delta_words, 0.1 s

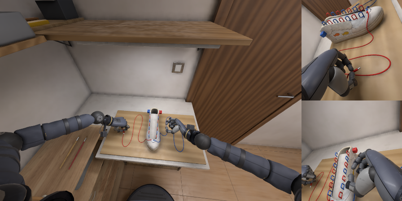R 90 559 336, -86 50 14, 17 2 98, 5, tips 17 32 106, 18 61 108, 6 44 74, -10 40 66, -21 39 60. L -192 656 360, 2 100 0, -93 2 -36, 0, tips 18 -36 105, 20 -52 107, 6 -45 63, -10 -43 56, -22 -42 51. Base. Camera 1560, 0 70 71, 100 0 0

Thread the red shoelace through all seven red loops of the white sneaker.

R left 4 down 9 near 8 open 1t500499500i499500500m500500500r500500500l500500500 L right 24 up 9 near 18 ccw 9 tipright 1t500495499i500504498m500500500r499500501l500500500 B500500500
